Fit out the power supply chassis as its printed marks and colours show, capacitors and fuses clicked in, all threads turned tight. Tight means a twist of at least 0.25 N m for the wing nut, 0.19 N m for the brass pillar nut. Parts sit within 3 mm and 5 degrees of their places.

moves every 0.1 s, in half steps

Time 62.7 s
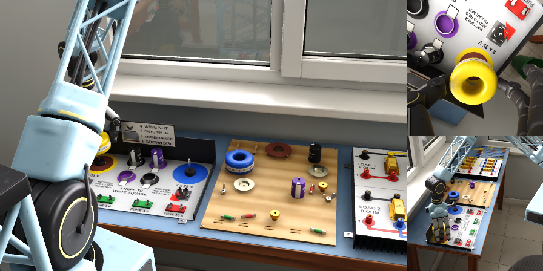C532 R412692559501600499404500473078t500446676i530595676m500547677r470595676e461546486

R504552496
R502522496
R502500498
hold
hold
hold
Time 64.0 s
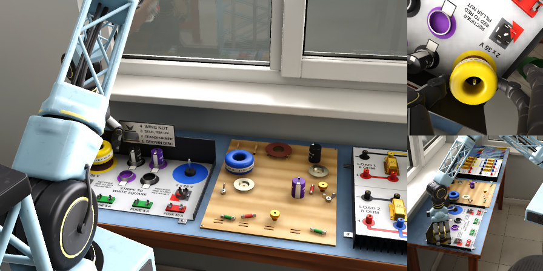C532 R413697558500600500403500474078t500446676i530595676m500547677r470595676e460550489

R496498496
R496500496498500498500
R500502496
R502506498
R500508500
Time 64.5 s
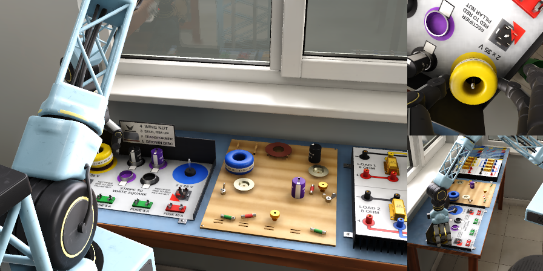C532 R412700558502600499403501474078t500446676i530595676m500547677r470595676e459551490

R500508500
R500506498
R500500498
hold
hold
R500502498t500524496i500499500m500466492
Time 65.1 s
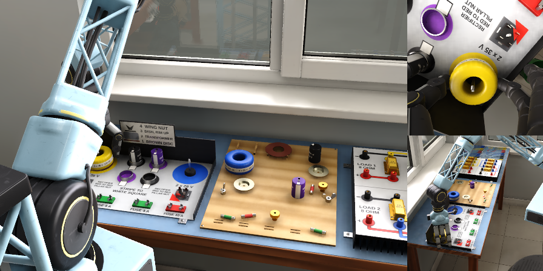C532 R412702558501600499403501474078t500446676i530596676m500547677r470595676e459553491

Rt500501500i500501500m500499500
R500500498t500499500i500499500m500500501
R500498498i500499500m500500501
R500486498t500501500m500500501
R500474500t500500501m500501500
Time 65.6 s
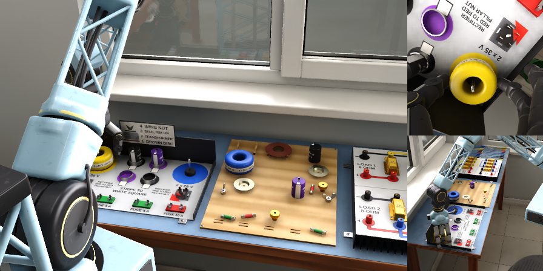C532 R412701558501600499403501474083t500443676i530596676m500549678r470595676e459552491

R500464500t500488500i500528482m500498500r500528482
R500464500t500493501i500526484m500490499r500526483
R500478500t500502501i500515491m500489499r500515491
R500492500t500514500i500494504m500481497r500495504
Rt500493499i500506495m500516501r500507495
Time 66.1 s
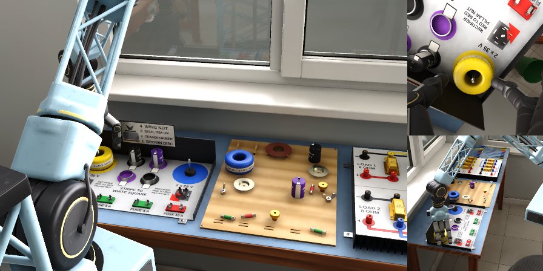C532 R412695558502600499403501474074t500440677i530616664m500538677r470616664e459548488

Rt500493498m500520501
Rt500494499
R500496496t500504499m500506499
R501482488t500509500m500497500
R504470470t500511500m500492500
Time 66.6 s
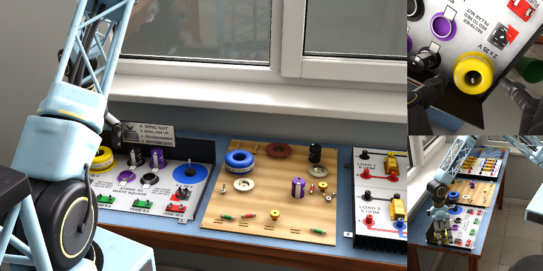C532 R412693557502600499403501474093t500439676i530624657m500555678r470624657e459547487

R508474436500508500500t500512500m500490498
R519486410500522500500t500509500m500489493
R543494410500550500500t500507499m500489488
R563496425500580500500t500508494m500489485
R573498444498594500500t500509489m500490489
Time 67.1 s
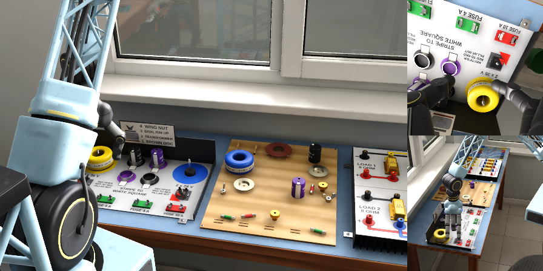C532 R421690537501600500401501511062t500452675i530624657m500537666r470625657e458532473

R574498456498596500500t500511484m500490494e502470466
R575498465498594500500t500511486m500490498e502474468
R577498465498594500500t500509491m500494499e497476471
R573498464500596500500t500506497m500494500
R572498466500596498500t500504500m500495500
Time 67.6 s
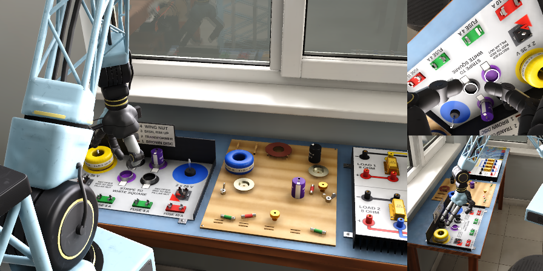C532 R441689526500600499448501586034t500468657i530624657m500525660r470625657e457524465

R575498465498594498500t500504501
R574496467500594500500t500504501
R575498465500594500500t500505501
R575498465500594498500t500502500m500497499
R574498467500594498500t500503499i500493506m500495498r500495505
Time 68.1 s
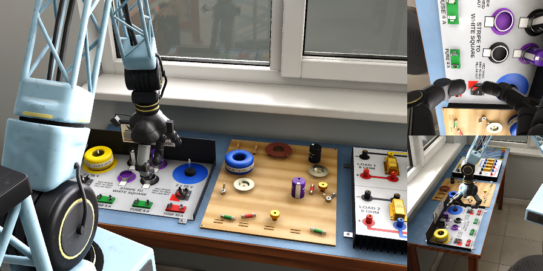C532 R462689517499600500536500593025t500473658i530624657m500521660r470625657e457520459

R575498465498594498500t500501500i500501500m500501500r500500499
R575496465498594498500m500501500r500501499
R573498464500594498500t500502500i500501499m500499500r500500499
R575498465500594498500t500503500i500502499m500501501r500502499
R577498463500594498500
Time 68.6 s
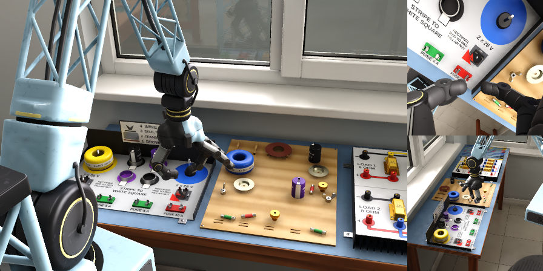C532 R482688507499600500596500528021t500475658i530624658m500519659r470623658e457519457

R575498465500594498500
R573498464500594498500m500501500
R575498465498594498500
R575498465498594500500e509508509
R573498464500594500500
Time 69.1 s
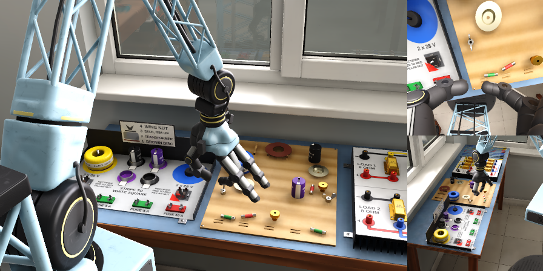C532 R502687498500600500581500441021t500476658i530625657m500521660r470625657e458520458

R575498463500594498500
R571500464498588498500
R562504469498580498500
R547508477498560498500
R528510485498536498500
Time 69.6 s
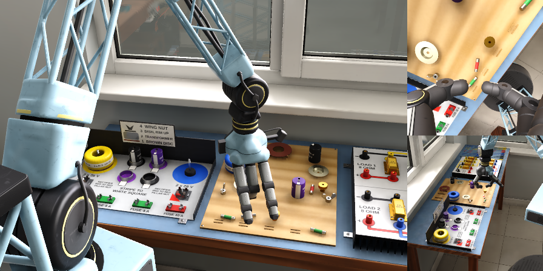C532 R520688489500600500516500401021t500476658i530625657m500521660r470625657e461524462

R513506493500516498500
R504502498
R500500500500500500500
hold
R500500500
